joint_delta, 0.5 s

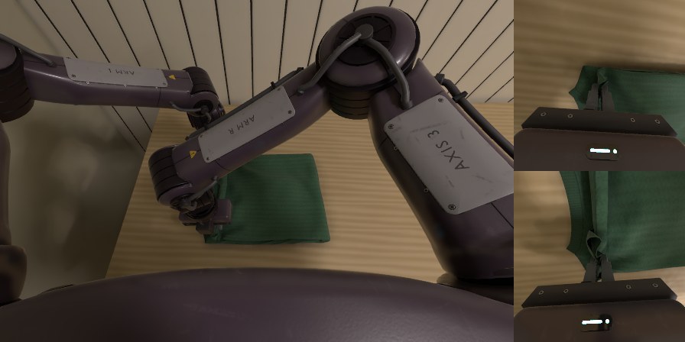R joints 102 -17 -116 97 -64 9 22, 305 109 33, 0 -7 -100, 0 -100 7, 6. L joints 101 24 -124 91 -57 11 -23, 504 108 32, 0 -7 -100, 0 -100 7, 5. Torso joints 705. Base. Head 0 58. Camera 125 2 601, 53 0 -85, 0 -100 0

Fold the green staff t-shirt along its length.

R498496499495500501499512 L501503499501500501497514 B500500500 E499500
